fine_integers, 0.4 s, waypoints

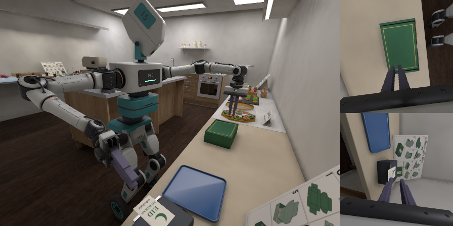R 523 -509 944, 94 -16 -29, 27 -14 95, 25. L 622 227 971, 0 0 -100, -100 -6 0, 12. Base. Camera 803 -749 1290, -52 78 -34, 82 56 4
52283,-50876,94398,15805,12195,10089,2541,62208,22673,97129,-22842,21560,-63,1167,0,0,0

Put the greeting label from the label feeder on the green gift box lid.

51711,-51060,92084,14623,13270,10088,2541,62198,22640,97126,-22803,21578,-49,1167,4,-3,0
